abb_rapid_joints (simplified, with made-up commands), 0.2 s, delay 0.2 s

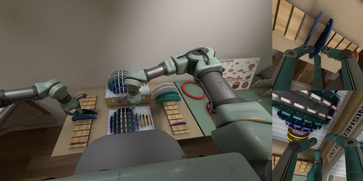R joints 93 17 -110 110 -122 84 -102, 434 -28 155, 6 1 -100, 99 -15 6, 31, tips 0 -10 147, 27 15 147, -26 16 146. L joints 96 59 -121 108 -117 76 -92, 440 348 118, 0 0 -100, -50 -87 0, 18, tips 0 17 146, 15 -9 146, -14 -8 146. Torso joints 450. Base. Camera 104 -7 683, 65 -8 -75, -11 -99 0
T_ROB_R: MoveAbsJ [93.0,17.0,-109.8,109.9,-122.1,83.9,-101.5], v10, fine, tool0;
T_ROB_R: g_MoveTo 31.2;
T_ROB_R: Set_thumb [0.0,-9.7,146.9];
T_ROB_R: Set_index [26.5,15.3,146.8];
T_ROB_R: Set_middle [-26.1,15.5,146.3];
T_ROB_L: MoveAbsJ [95.5,59.0,-120.9,107.9,-116.9,75.7,-91.6], v10, fine, tool0;
T_ROB_L: g_MoveTo 18.2;
T_ROB_L: Set_thumb [0.0,17.1,146.4];
T_ROB_L: Set_index [15.3,-8.6,146.2];
T_ROB_L: Set_middle [-14.3,-8.4,146.3];
Set_torso [450.1];
Set_base [0.0,0.0,0.0];

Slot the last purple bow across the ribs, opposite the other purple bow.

T_ROB_R: MoveAbsJ [93.7,36.6,-112.2,126.4,-127.1,86.1,-85.4], v400, fine, tool0;
T_ROB_R: g_MoveTo 31.3;
T_ROB_R: Set_thumb [0.0,-9.5,147.1];
T_ROB_R: Set_index [26.7,15.3,146.7];
T_ROB_R: Set_middle [-26.2,15.6,146.2];
T_ROB_L: MoveAbsJ [95.7,59.1,-120.9,107.9,-116.8,75.8,-91.8], v10, fine, tool0;
T_ROB_L: g_MoveTo 18.6;
T_ROB_L: Set_thumb [0.0,16.8,146.3];
T_ROB_L: Set_index [15.4,-8.6,146.2];
T_ROB_L: Set_middle [-13.9,-8.9,146.0];
